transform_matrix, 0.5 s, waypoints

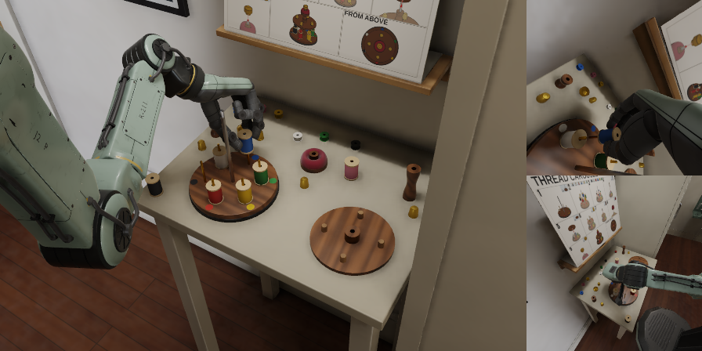R 531 221 98, 5 -40 -91, 99 13 0, 22, tips 19 35 149, 31 76 150, 8 77 150, -13 52 67. Camera 41 -454 800, 44 56 -70, 73 -67 -8
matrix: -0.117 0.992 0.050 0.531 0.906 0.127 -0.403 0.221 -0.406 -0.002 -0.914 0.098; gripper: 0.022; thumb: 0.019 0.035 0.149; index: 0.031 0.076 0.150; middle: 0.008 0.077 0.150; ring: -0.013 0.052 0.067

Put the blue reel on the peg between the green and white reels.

matrix: -0.123 0.991 0.055 0.532 0.908 0.135 -0.396 0.221 -0.400 0.001 -0.917 0.062; gripper: 0.008; thumb: 0.020 0.044 0.146; index: 0.031 0.072 0.149; middle: 0.008 0.072 0.149
